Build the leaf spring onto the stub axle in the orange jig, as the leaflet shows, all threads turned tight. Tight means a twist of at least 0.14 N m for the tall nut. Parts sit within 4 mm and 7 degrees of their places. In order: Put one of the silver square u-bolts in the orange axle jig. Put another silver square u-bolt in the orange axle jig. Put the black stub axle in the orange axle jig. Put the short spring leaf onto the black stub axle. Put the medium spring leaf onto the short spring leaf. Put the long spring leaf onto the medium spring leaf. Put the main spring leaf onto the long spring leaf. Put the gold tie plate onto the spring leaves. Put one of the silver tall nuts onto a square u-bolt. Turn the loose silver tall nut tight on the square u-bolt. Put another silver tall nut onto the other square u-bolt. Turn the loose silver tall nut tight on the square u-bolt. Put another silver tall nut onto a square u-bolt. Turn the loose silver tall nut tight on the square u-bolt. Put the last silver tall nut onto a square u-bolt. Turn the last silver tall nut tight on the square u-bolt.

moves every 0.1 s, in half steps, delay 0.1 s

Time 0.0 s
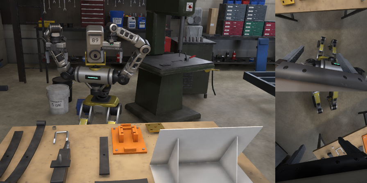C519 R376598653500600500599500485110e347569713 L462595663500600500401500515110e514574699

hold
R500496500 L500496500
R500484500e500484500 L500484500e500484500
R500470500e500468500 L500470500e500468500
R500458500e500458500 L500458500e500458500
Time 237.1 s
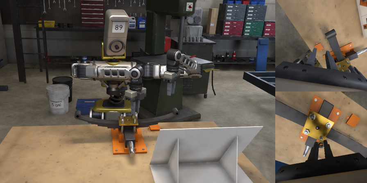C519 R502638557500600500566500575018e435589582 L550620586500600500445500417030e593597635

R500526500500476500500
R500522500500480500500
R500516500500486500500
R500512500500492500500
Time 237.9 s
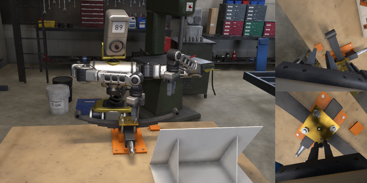C519 R502646557500600500550500586018e434594580 L550620586500600500445500417030e593597635

R500510500
R500508500
R500506500
hold
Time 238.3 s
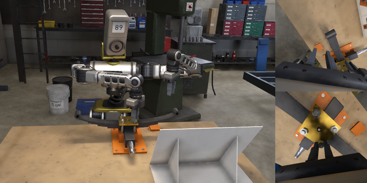C519 R502648557499600500550500586018e434595580 L550620586500600500445500417030e593597635

hold
R500504500500550500500
R500504500498598499500
R501504498498620499500
R501504498501622498500
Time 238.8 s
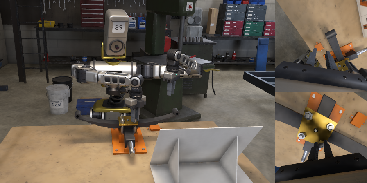C519 R502648557499600500576501565018e434595580 L550620586500600500445500417030e593597635

R501504498500622497500
R501504498500622497500
R501504498500622497500
R501504498500624497500e499488502
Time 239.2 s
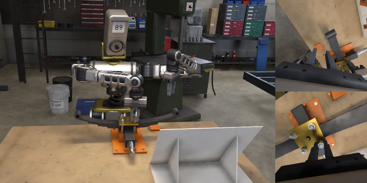C519 R502648557499600500598501482018e434593581 L550620586500600500445500417030e593597635

R501504498500624497500
R501504498500622497500
R501504498500622497500
R501504498500622497500
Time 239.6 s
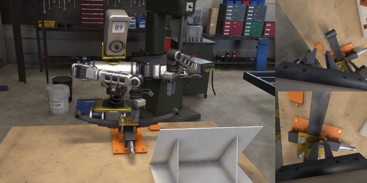C519 R502648557499600500548500412018e435591581 L550620586500600500445500417030e593597635

R503504497498624499500
R503504497498624499500
R503504497500622497500
R503504497500622497500
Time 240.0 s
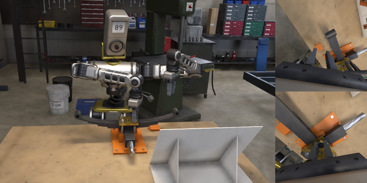C519 R502648557499600500462499408018e435589582 L550620587500600500445500417030e593597635

R503504497500622497500e503482505
R501504498498624499500
R500504497498624499500
R500504497500622497500
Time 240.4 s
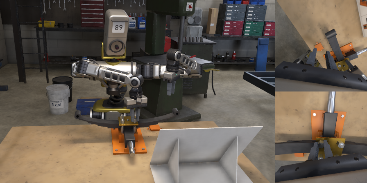C519 R502648557499600500404499471018e436586583 L550620587500600500445500417030e593597635

R500504497500622497500
R500504497501622498500
R500504497500624500500
R500504497498624499500
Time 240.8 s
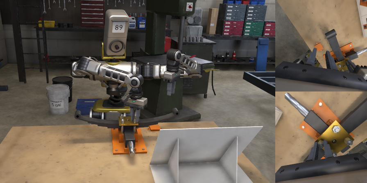C519 R502648557500600500417500555018e436583584 L550620586500600500445500417030e593597635

R500504497498622499500
R500504497500614500500
R500504497501574498500
hold
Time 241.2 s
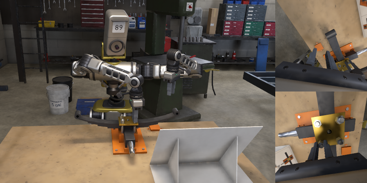C519 R502648557499600500489500599018e438580586 L550620586500600500445500417030e593597635

R498504499500506500500
hold
hold
R500500500
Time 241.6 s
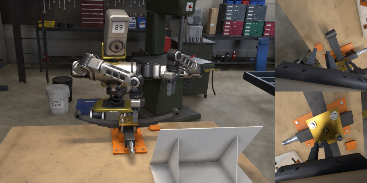C519 R502648557499600500501500600018e438579586 L550620586500600500445500417030e593597635

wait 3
R500500500500500500511
hold
R500500500500496500500
R500502500500462500500
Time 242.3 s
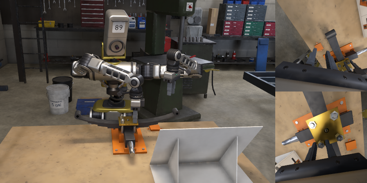C519 R502648557499600500501500600029e438579586 L550620586500600500445500417030e593597635

R498502499500416500500
R500502497500388500500
R500500500500382500500
R502500501500380500500
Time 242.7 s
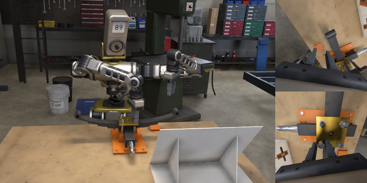C519 R502649557500600500452500588029e437581585 L550620586500600500445500417030e593597635

R500500500500380500500
R501500498500382500500
R500500500502382501500
R500498500500380500500
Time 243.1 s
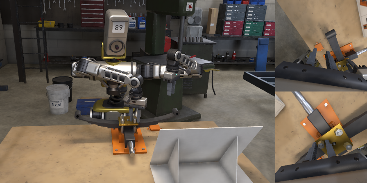C519 R502648557500600500402500520029e435585583 L550620586500600500445500417030e593597635

R500498500500380500500
R500500500500382500500
R500500500500382500500
R500500500500380500500
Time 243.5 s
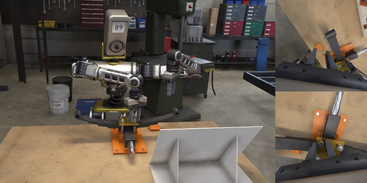C519 R502648557500600500422500438029e435588582 L550620586500600500445500417030e593597635

R500500500500380500500
R500500500500382500500
R500500500500382500500
R500498500500380500500
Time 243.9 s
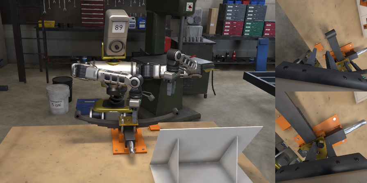C519 R502648557500600500497500400029e434591581 L550620586500600500445500417030e593597635

R500500500500380500500
R500500500500382500500
R500500500500382500500
R500498500499380502500
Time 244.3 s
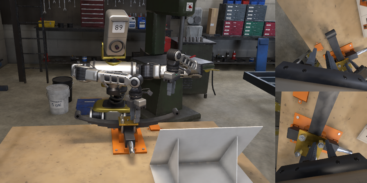C519 R502648557500600500575500434029e434593580 L550620586500600500445500417030e593597635

R500500500499380502500
R500500500502380501500
R500500500502384501471
R500500500500420500500
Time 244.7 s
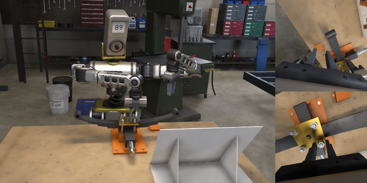C519 R502648557500600500599500515029e434595580 L550620586500600500445500417030e593597635

R500500500500466500500
hold
R500500500500504500500
R500500500500538500500
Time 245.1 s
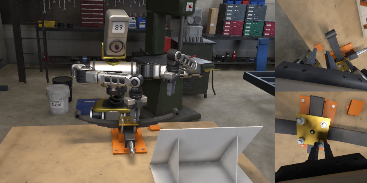C519 R502648557500600500587500549018e434595580 L550620586500600500445500417030e593597635

R500500500500582500500e500486503
R500500500500606500500
R500500500500612500500
R500500500500614500500
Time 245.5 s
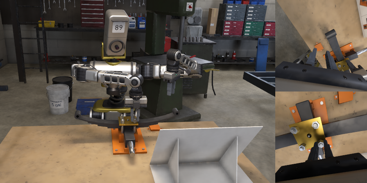C519 R502648557500600500600500502018e434593581 L550620586500600500445500417030e593597635

R500500500500614500500
R500500500500612497500
R502500501500612497500
R503500500498614499500
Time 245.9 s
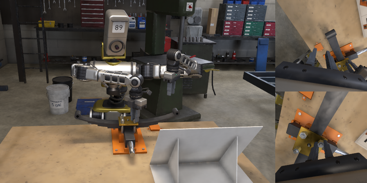C519 R502648557499600500569500428018e434592581 L550620586500600500445500417030e593597635

R503500500498614499500
R501500498500614497500
R501500498500612497500
R501500498498612499500
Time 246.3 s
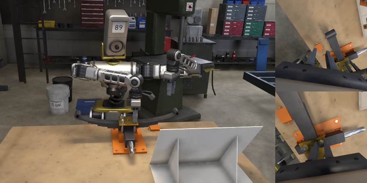C519 R502648557499600500493500400018e434590581 L550620586500600500445500417030e593597635

R501500498500614500500
R501500498500614500500
R503500497498614499500
R503500497498614499500
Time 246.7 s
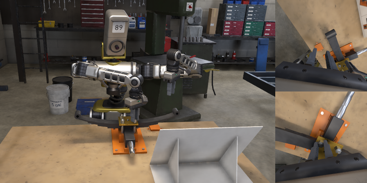C519 R502648557499600500422499437018e435588582 L550620586500600500445500417030e593597635

R501500496498612499500e505482507
R500500497500612497500
R500500497500614497500
R500500497498614499500
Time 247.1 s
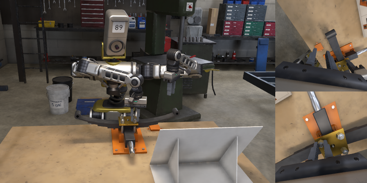C519 R502648557499600500401499515018e436585583 L550620586500600500445500417030e593597635

R500500497498614499500
R500500497501614498500
R500500497500614497500
R500500497498612499500
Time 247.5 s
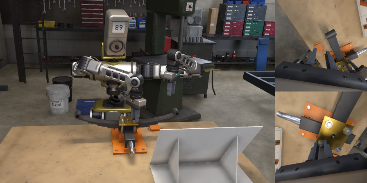C519 R502648557499600500444500583018e437582585 L550620586500600500445500417030e593597635

R498500499500610500500
R498500499500576500500
R498500499500532500500
hold
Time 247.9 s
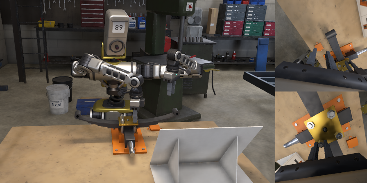C519 R502648557500600500514500599018e438579586 L550620586500600500445500417030e593597635

hold
R498500499500500500511
hold
hold
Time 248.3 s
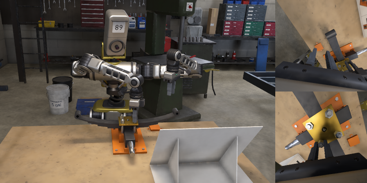C519 R502648557500600500517500599026e438579586 L550620586500600500445500417030e593597635

hold
R500500500500496500500
R500500500500460500500
R500500500500414500500
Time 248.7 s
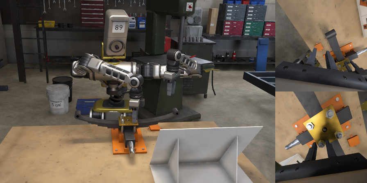C519 R502648557500600500513500599029e438579586 L550620586500600500445500417030e593597635

R502500501500388500500
R500500500500382500500
R500500500500382500500
R500502500500382500500
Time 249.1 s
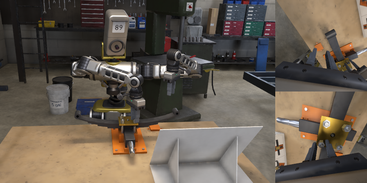C519 R502648557500600500437500578029e436582584 L550620586500600500445500417030e593597635

R500500500500380500500
R500500500499380502500
R500500500499382502500
R500500500500382500500
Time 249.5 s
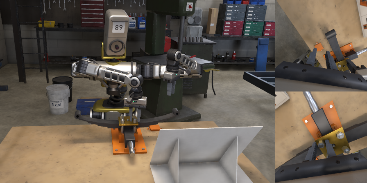C519 R502648557500600500400500502029e435586583 L550620586500600500445500417030e593597635

R500500500500380500500
R500500500500380500500
R500500500502382501500e501508498
R500500500502382501500
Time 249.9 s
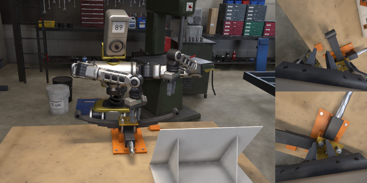C519 R502648557500600500434500425029e434589582 L550620586500600500445500417030e593597635

R500500500500380500500
R500500500500380500500
R500500500500382500500
R500500500500382500500
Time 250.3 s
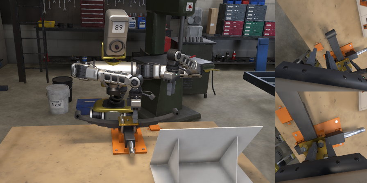C519 R502648557500600500515500401029e434591581 L550620586500600500445500417030e593597635

R500502500500380500500
R500500500500380500500
R500500500500382500500
R500500500500382500500
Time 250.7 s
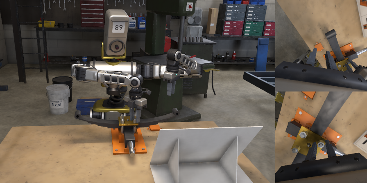C519 R502648557500600500585500448029e434593580 L550620586500600500445500417030e593597635

R500500500502380501500
R500500500500384503471
R502500501500420500500
R500500500500466500500
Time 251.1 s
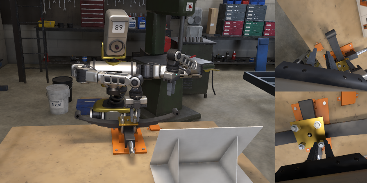C519 R502648557499600500596501528018e434595580 L550620586500600500445500417030e593597635

R500500500
R500500500500502500500
R500500500500540500500
R500500500500586500500
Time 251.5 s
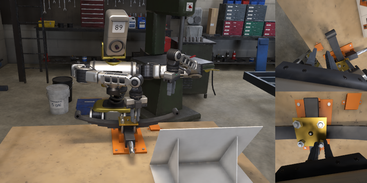C519 R502648557500600500595500532018e434595580 L550620586500600500445500417030e593597635

R500500500500612500500
R500500500500618500500
R500500500500620497500e500488500
R500500500500620497500
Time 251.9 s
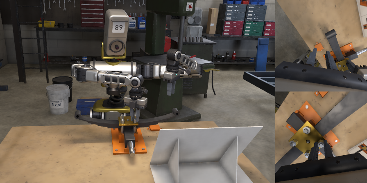C519 R502648557499600500589501454018e434594580 L550620586500600500445500417030e593597635

R500500500501618498500
R501500498501618498500
R503500500498620499500
R501500498498620499500
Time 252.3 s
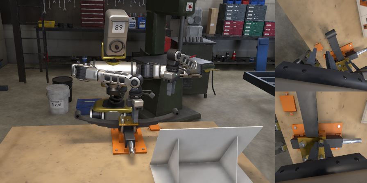C519 R502648557499600500522500402018e434592581 L550620586500600500445500417030e593597635

R501500498498618499500
R501500498498618499500e502484504
R501500498498620499500
R501500498498620499500
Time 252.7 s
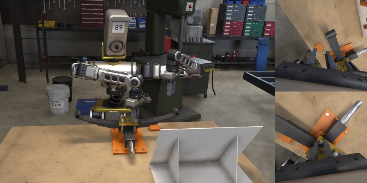C519 R502648557499600500440499420018e434589582 L550620586500600500445500417030e593597635

R501500498500620497500
R501500498500618497500
R500500497501618498500
R500500497500620500500
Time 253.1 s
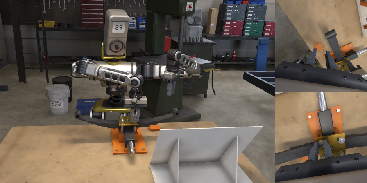C519 R502648557499600500400499495018e435587582 L550620586500600500445500417030e593597635

R500500497498620499500
R500500497498620499500e505478509
R500500497500620500500
R500500497500618500500
